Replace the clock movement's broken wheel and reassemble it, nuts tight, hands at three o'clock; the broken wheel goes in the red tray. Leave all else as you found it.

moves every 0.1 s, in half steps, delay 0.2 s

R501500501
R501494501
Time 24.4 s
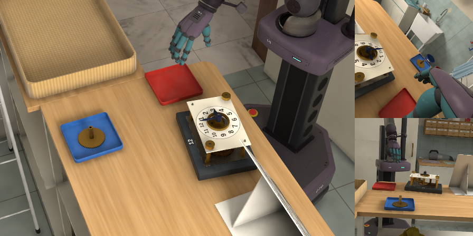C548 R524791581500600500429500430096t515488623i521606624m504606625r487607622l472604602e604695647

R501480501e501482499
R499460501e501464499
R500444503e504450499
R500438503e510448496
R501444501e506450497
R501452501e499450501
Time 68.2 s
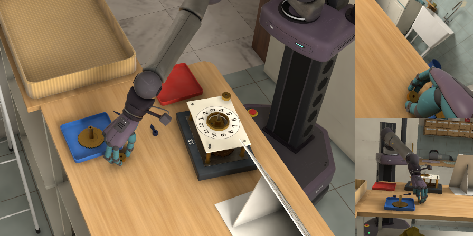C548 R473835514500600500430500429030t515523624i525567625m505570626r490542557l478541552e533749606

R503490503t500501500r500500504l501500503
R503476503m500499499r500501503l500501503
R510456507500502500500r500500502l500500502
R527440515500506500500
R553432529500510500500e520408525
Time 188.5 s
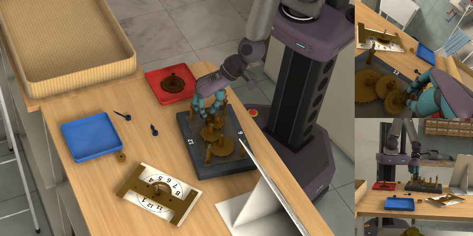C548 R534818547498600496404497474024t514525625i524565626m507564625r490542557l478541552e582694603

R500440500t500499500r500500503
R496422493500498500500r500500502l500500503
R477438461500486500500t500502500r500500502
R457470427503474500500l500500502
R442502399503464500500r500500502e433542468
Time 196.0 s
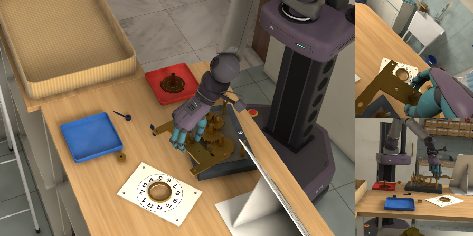C548 R523807512501600498415500447037t515519624i524571625m507572625r490542556l478542551e568704599

R579494597501540499500e568452525
R565502580501532499500
R549510559501524499500
R527510532t504529492r500501499
R513504515
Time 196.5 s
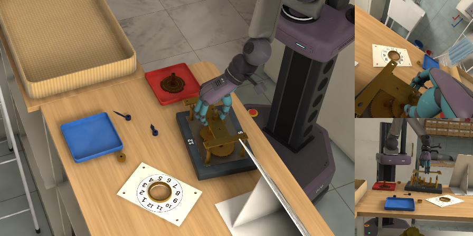C548 R540807532501600497404501473037t515519624i524571625m507572625r490542556l478542551e582693604

hold
hold
R500496503
hold
hold
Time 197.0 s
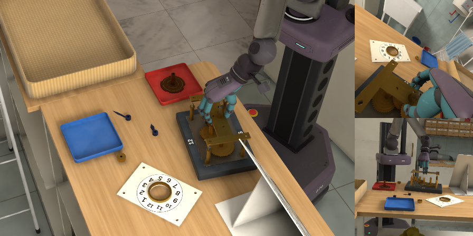C548 R540807532502600498403501474037t516519624i524571625m507571625r490543556l478542551e583693604

hold
R500496503
hold
hold
R499500504501498501500
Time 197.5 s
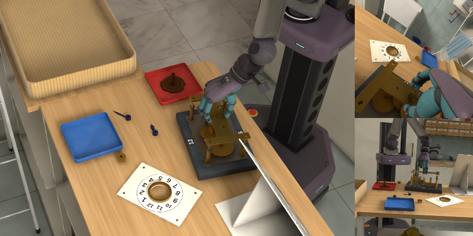C548 R540807532502600498403501474037t516519624i524571625m507571625r490543556l478542551e583693604

R499502504
R499502504503498500500
Rt501529492m499486496
hold
hold
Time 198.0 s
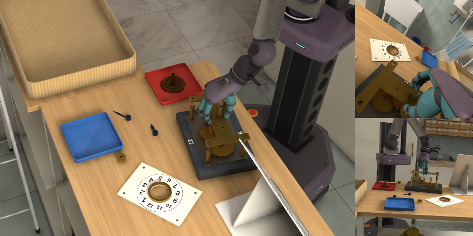C548 R540808533501600499404501473037t516519624i524571625m507571626r490543556l478542551e583693603

hold
R500496503497498500500
R500498503
R499500504
R500500503
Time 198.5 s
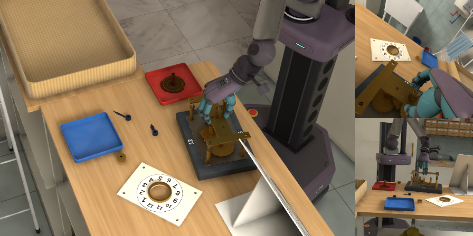C548 R540808533502600499404501472037t515519624i524571625m507572626r490543556l478542551e583693603

R500504503
R500506503
R500506503
R501504504
hold
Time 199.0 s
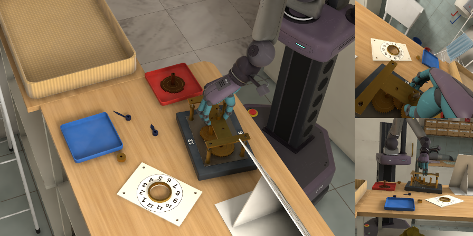C548 R540810533501600498404501472037t515519624i524572625m507572626r490543556l478542551e583694602

hold
hold
R500490503
R500484503
R500480503
R500478503
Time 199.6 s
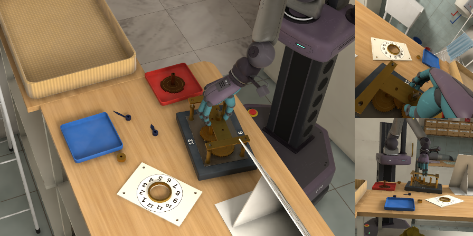C548 R540810533501600498404501472037t515519624i524572625m507572626r490543556l478542551e583694603

R500478503
R499478501
hold
hold
hold
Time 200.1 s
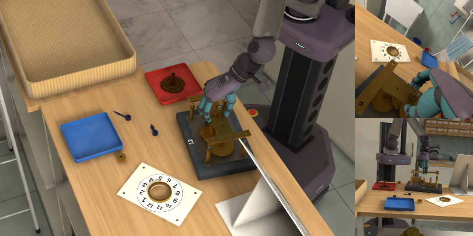C548 R540806533501600498404501472037t515519624i524572625m507572626r490543556l478542551e583692605

R503502503501502501500
R503508503504504504500
R501508501504504504500
hold
R500498503
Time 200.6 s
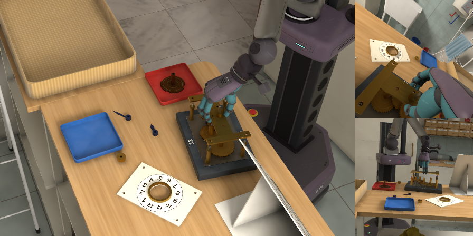C548 R540808533500600500403500474037t515519624i524572625m507572626r490543556l478542551e584693603

hold
Rt504529492m499485494
hold
R501496501500502500500
hold
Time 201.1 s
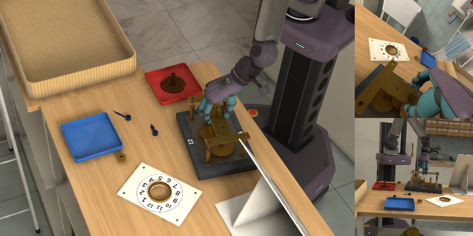C548 R540808533499600501403500474037t516519624i524572625m507571626r490543556l478542551e584693602

hold
hold
hold
R500490503t501529492m499486495
R500486503
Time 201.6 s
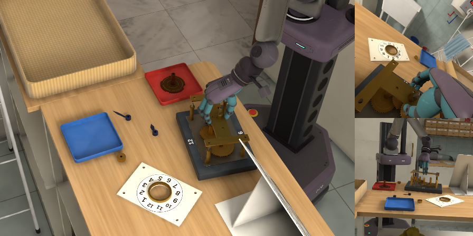C548 R540808532499600501403500475037t517519624i524572625m507571626r490543556l478542551e584693602

R500484503
hold
hold
hold
R499502504499496499500
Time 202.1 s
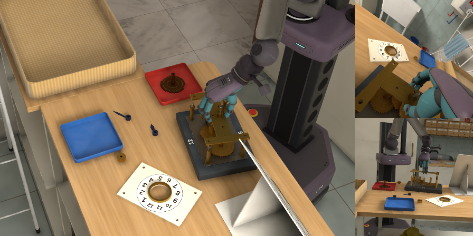C548 R540807532499600501403500475037t516519624i524572625m506571626r490543556l478542551e584693603

R499506504497492497500
R497506506497492497500
Rt500529492
hold
hold
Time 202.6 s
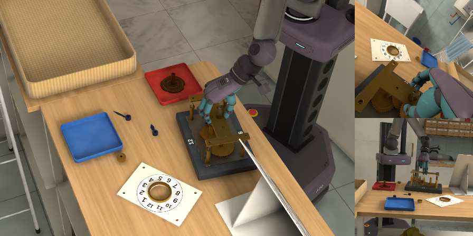C548 R540808533501600499404501471037t515519624i524572625m506571626r490543556l478542551e583693603

hold
R500496503499500499500
R501498501
hold
R501502501
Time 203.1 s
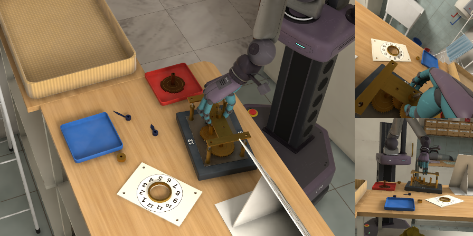C548 R540808533501600499404501471037t514519624i524571625m506572626r490543556l478542551e583693604

R500504503
R500508503
R500506503
R500496503
hold
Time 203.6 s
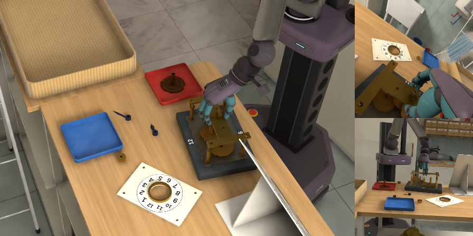C548 R540809532501600499404501471037t514519624i524571625m506572626r490543556l478542551e583693603

hold
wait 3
R501490504t503529492i498485496
R501484504
R500482503
hold
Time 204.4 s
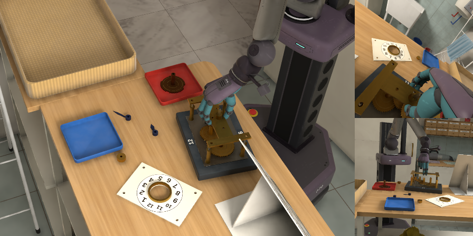C548 R540809533501600499404501471037t514519624i523571625m506572626r490543556l478542551e583693603

hold
R500496503
hold
R500496503499502501500
R500498503499504501500
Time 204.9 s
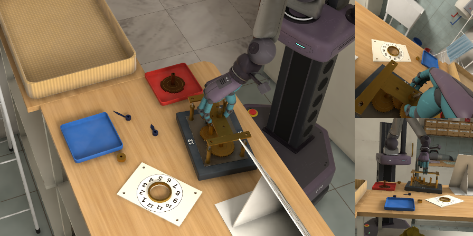C548 R540807532501600499404501471037t515519624i523571625m506572626r490543556l478542551e584693604

R500500503500506503500
R500500503501506501500
hold
hold
hold
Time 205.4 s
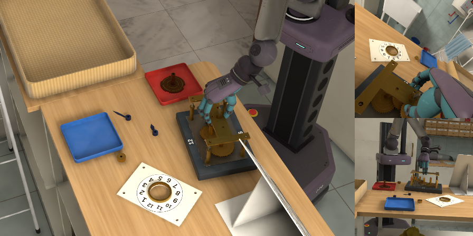C548 R540808532500600499403500475037t515519624i523571625m506572626r490543556l478542551e584693603

R500496503
R501498501
hold
R500500503
R500502503
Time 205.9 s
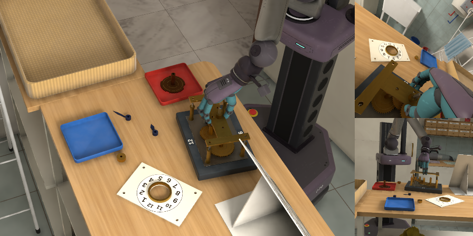C548 R540808532500600499403500475037t515519624i523571625m506572626r490543556l478542551e584693602

R500506503
R500508503
hold
hold
hold
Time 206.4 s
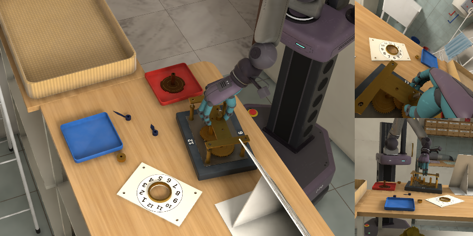C548 R540810532500600499403500475037t515519624i523571625m506572626r490543556l478542551e584694601

hold
R500496503
R500498503
R500502503501500499500
R500506503
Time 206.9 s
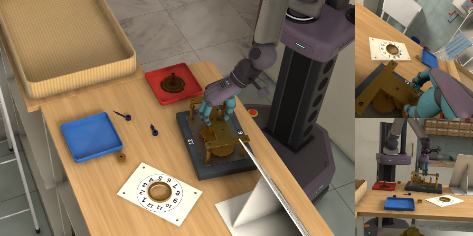C548 R540810532500600499403500475037t515519624i523571625m506572626r490543556l478542551e584694601

R500508503
R500508503
R501510501
R500510503
R500510503
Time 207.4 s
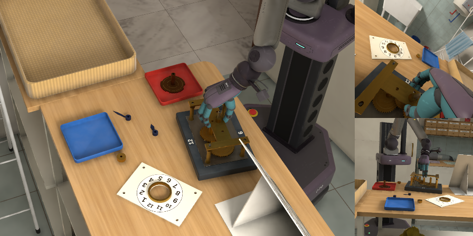C548 R540813532501600500403501475037t515519624i523571625m506572626r490543556l478542551e583695599

R500508503
hold
hold
hold
R500498503t502518496i499491498m500491497
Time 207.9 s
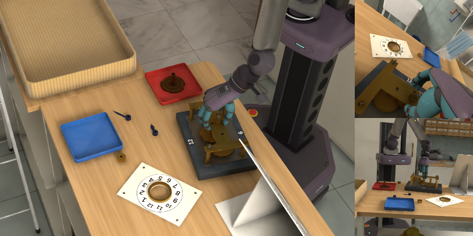C548 R540815532501600500403501475039t514518624i523572625m507572626r490543556l478542551e583696598

Rt500503500i500498500m500498500
Rt500498500i500502500m500502500
Rt500497500i500504500m500504500
Rt500494500i500508500m500508500r500499501l500499501
R500496503t500491500i500510500m500511500r500499502l500500503
R500484503t501494500m500507500r500498506l500499504
R500466503t501498500i500503500m500503499r500499504l501498506
R500438503
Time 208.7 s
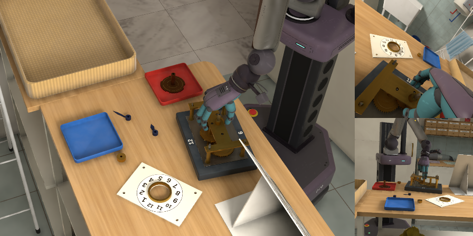C548 R540814532501600500403501475059t515509624i523583626m507583626r490541559l478542554e583696598

R497418500500498500500r500498503l501500502
R484414482500490500500r500498503l500500502
R464430459500482500500r500499503
R444470434500472500500e450522494
R427508417500464500500r500501501l501499501
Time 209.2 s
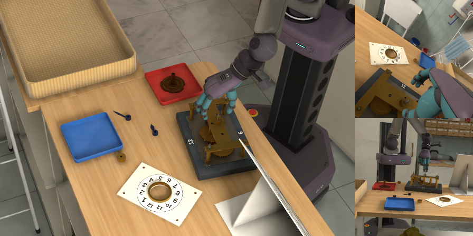C548 R538799529500600500405500470059t515510624i523583626m507583625r490539564l478540559e584692606

R421536409499458499500r500501501
R420548408497454500500r500501501
R424556409497454500500
R425562413497454503500
R427570415497456503500
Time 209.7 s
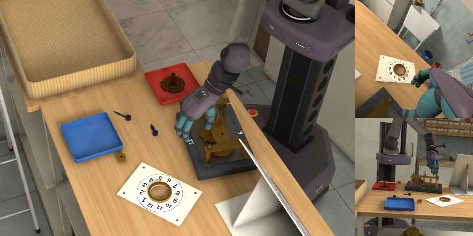C548 R520807507501600501420501440059t515510624i523583626m507583625r490540566l479539560e566705598

R430576417496456501500
R433580417497456500500
R434580424497458500500
R447574443497466500500e447650479
R464564462496478501500
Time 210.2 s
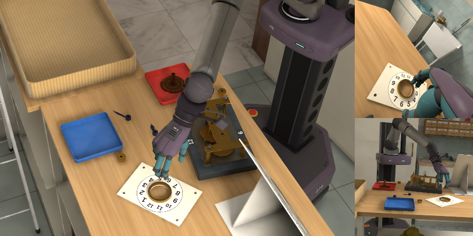C548 R506822490501600501442501419059t515510624i523583626m507583625r490540566l479539560e547734591

R483542480497488503500
hold
R500504500
hold
hold
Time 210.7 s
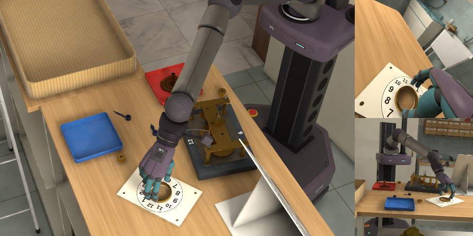C548 R501830485500600500451500413059t515510624i523583626m507583625r490540566l479539560e544749589

R501512501
R503522503500502500500
R503522503
hold
Rt500501500
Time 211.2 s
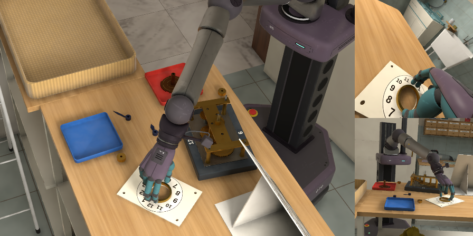C548 R501833485500600499450499413059t515509624i523583626m507583625r490540566l479539560e544750588

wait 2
Rt500505500i500495500m500495500
hold
Ri501500500m500499500
Rt500505500i500502500m500501500
hold
Rt500501500i500499500
Rt501508500i500495500m500496500r500500499l500500499
Rr500500498l500500498
hold
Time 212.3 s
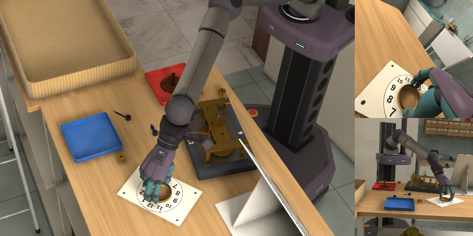C548 R501833485500600500450500413056t515511624i524581626m506582625r490540566l479539560e544750588

Rt500508499i500496499m500495499r500501498l500501498
Rt500508499i500496499
Rt501510499m500494499r500501498l501501498
Rt501511499i500497500
Rt501512499m500493499
Rt501513499i499496500r500500499l500500499
Rt501515498m500492498
hold
Rt501517497i499495499m500491498r500500499l500500499
hold
Rt501519497i499493499m500490498r500501498l500500499
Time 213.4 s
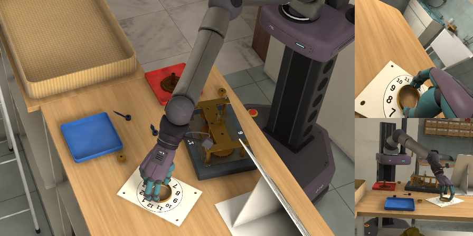C548 R501833485500600499450499413049t515514624i524576625m506580625r490542559l478540554e544750588

Rt501521497m500489498l500500499
hold
Rt502523496i499492499m500488497l501501499
Rt502524495i499491499r500500499
hold
Rt502526494i499490498m499486496l500500499
Rt502528494i499489498r499501499
hold
Rt503530493i499488498m500485496r500501499l500500499
R501502504
R501498504t503532492i499487498m500484496r500500499l500501499
R500496503
R500492503
R500488503
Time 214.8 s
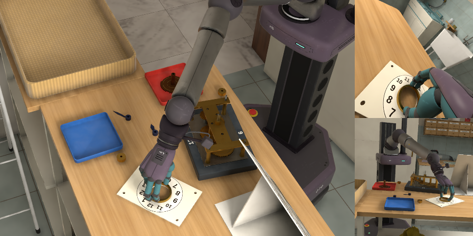C548 R501833485500600499450499413048t515515624i524576625m506580625r490543557l478542551e544750588

R500486503
hold
hold
hold
R501480501
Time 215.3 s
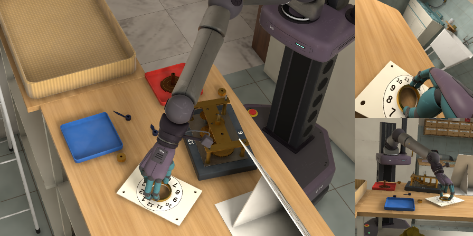C548 R501832485500600500450500413048t515515624i524576626m506580626r490543557l478542551e544749589

R503462503
R506432508499502499500
R512414517499508499500
R527408532500518500500e517410525
R540412548500526500500
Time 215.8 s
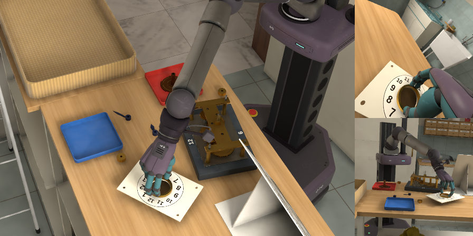C548 R502823486500600499449499414048t515515624i524576626m506580626r490543557l478542551e544742591

R549418559500534500500
R550422563500536500500
R553428566500536500500
R557436570500536500500
R563450576501536501500
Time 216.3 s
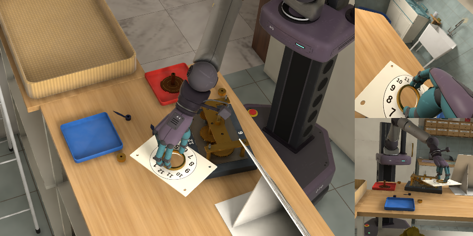C548 R513804499500600498428499431048t515515624i524576626m506580626r490543557l478542551e555717597

R567462580501536501500
R569472581500536500500e572430526
R570476583501536499500
R569482584501536499500
R572488584503536500500
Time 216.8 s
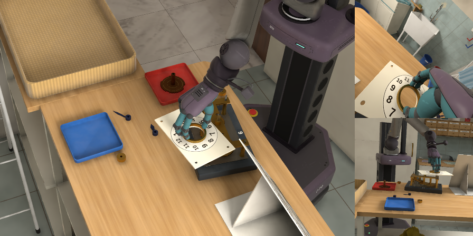C548 R526797514499600498413498451048t515515624i524576626m506580626r490543557l478542551e572698603

R572498584501536501500
R567508580501534501500
R547530557500522500500
R524544532
R507540513
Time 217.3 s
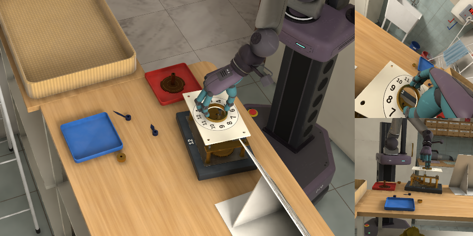C548 R541798531498600499404497474048t515515624i524576626m506580626r490543557l478542551e586690608

R501520504501500499500
hold
hold
hold
hold
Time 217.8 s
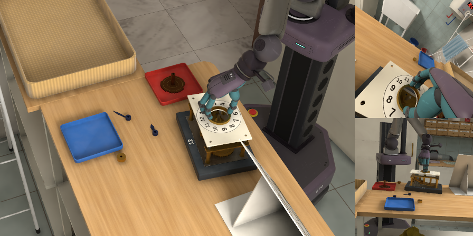C548 R542803533499600499403498475048t515515624i524576626m506580626r490543557l478542551e585691605

R501500501
R500502500503500500500
R499504501
R500506503
R500508503e491506497
R501510504
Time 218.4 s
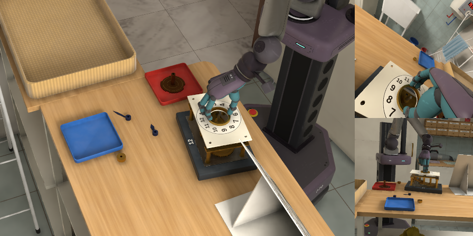C548 R541804532499600501403499475048t515515624i524576626m506580626r490543557l478542551e585692604

R500508503
hold
hold
hold
R500498503
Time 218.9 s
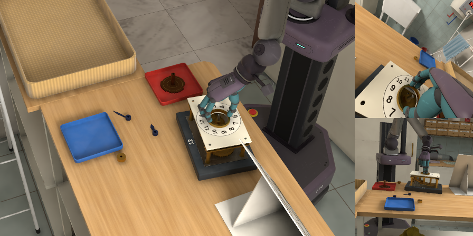C548 R542806532499600501403499475048t515515624i524576626m506580626r490543557l478542551e584693604

R500502503497500500500
R500508503
R500510503
R500510503
R500510503
R500508503
R500504503
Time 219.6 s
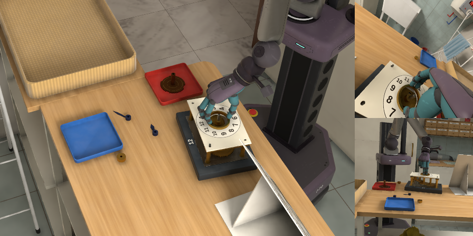C548 R542808532499600499403499475048t515515624i524576626m506580626r490543557l478542551e583694602

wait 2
R500500503t503531492r500501499
Rt502523496i499492499m500488497r500500501l501499501
Rt501507499i499500500m500496499r500498505l500499503
Rt500496500i500506500m500502500r500499506l501497506
Rt500495500i500507500m500503500r500499504l501498506
